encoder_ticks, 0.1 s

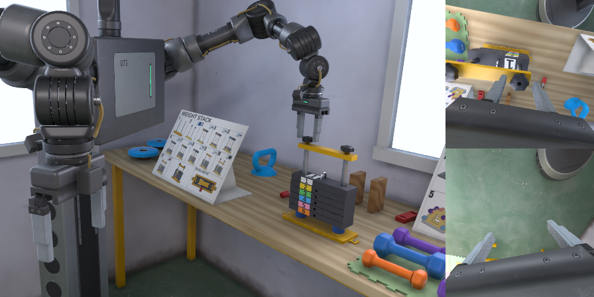R joints -13 109 8 117 -76 14 122, 354 -550 1014, 0 0 -100, 0 100 0, 110. L joints 119 20 -129 86 -64 29 -151, 594 235 1040, 0 0 -100, -83 56 0, 54. Torso joints 742. Base. Camera 755 -1021 1308, -32 91 -25, 94 34 3
1898,3290,2136,3375,1183,2206,3435,110,3406,2277,581,3024,1317,2380,329,54,742,0,0,2048

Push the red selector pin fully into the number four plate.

1900,3289,2136,3377,1182,2205,3436,110,3432,2289,580,3041,1301,2386,329,54,742,0,0,2048
